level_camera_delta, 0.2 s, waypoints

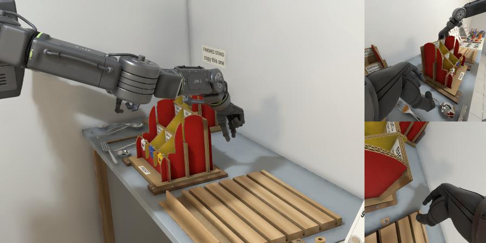R 112 489 1352, 13 98 -14, 51 6 86, 14, tips 13 21 105, 13 58 105, 5 36 62, -8 34 56, -18 33 50. L -224 494 1664, 1 78 -62, -99 10 10, 16, tips 14 -19 91, 14 -59 92, 5 -36 62, -8 -34 55, -18 -33 50. Base. Camera 612, -2 31 95, 100 6 0

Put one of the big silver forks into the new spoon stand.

R500500500500500500500t500500500i500500500m500500500r500500500l500500499 L503505505513516495493t501494500i501505500m500499499l500500500 B500500500
